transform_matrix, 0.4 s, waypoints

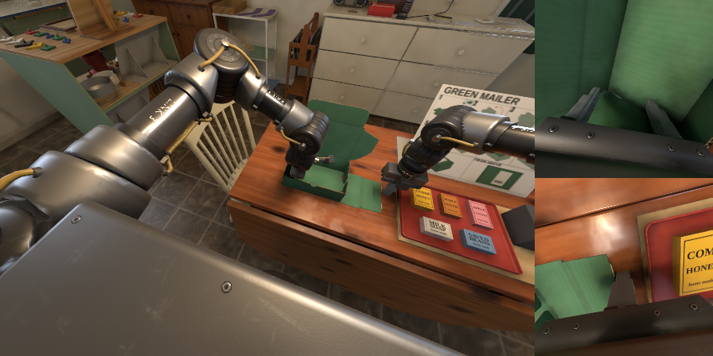R 579 -269 767, 0 -4 -100, 0 -100 4, 0. L 570 56 786, 53 2 -85, -85 -4 -53, 78. Base. Head 20 55. Camera 115 24 1318, 55 20 -81, 34 -94 0
right matrix: 1.000 -0.002 0.001 0.579 -0.002 -0.999 -0.035 -0.269 0.001 0.035 -0.999 0.767; gripper: 0.000
left matrix: 0.045 -0.850 0.525 0.570 -0.999 -0.038 0.024 0.056 -0.001 -0.526 -0.851 0.786; gripper: 0.078
base: 0.000 0.000 0.000
head: 0.351 0.952

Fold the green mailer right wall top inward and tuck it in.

right matrix: 1.000 0.000 -0.002 0.581 0.000 -0.999 -0.036 -0.258 -0.002 0.035 -0.999 0.760
left matrix: 0.046 -0.846 0.531 0.571 -0.999 -0.039 0.024 0.058 0.001 -0.532 -0.847 0.773; gripper: 0.081
